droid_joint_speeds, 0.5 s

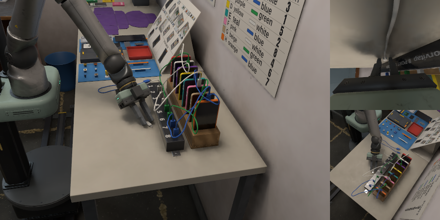R joints 43 25 11 123 -121 27 138, 470 -384 16, 38 -66 -65, 87 49 0, 20. Torso joints 360. Base. Camera 335 -1148 621, 20 78 -59, 97 -22 4

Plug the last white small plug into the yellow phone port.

[0.00, 0.00, 0.00, 0.00, -0.02, 0.02, 0.02, 1.00, 0.000, 0.000, 0.000, 0.000]
